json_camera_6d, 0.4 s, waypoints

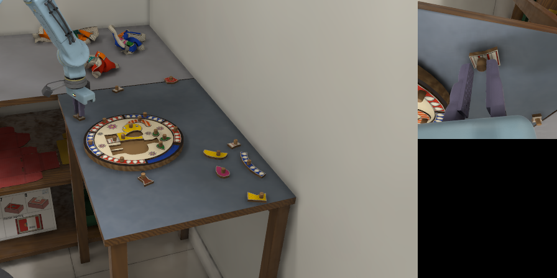R -424 -95 1616, -6 85 52, -70 -41 58, 18. Base. Camera 831, 6 -85 -53
{"arm": {"position": [-0.424, -0.095, 1.616], "rotation": [-0.709, 0.329, -0.624, -0.702, -0.411, 0.582], "gripper": 0.018}, "base": [0.000, 0.000, 0.000]}

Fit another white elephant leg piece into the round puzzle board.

{"arm": {"position": [-0.425, -0.088, 1.621], "rotation": [-0.699, 0.335, -0.632, -0.712, -0.409, 0.570], "gripper": 0.018}, "base": [0.000, 0.000, 0.000]}
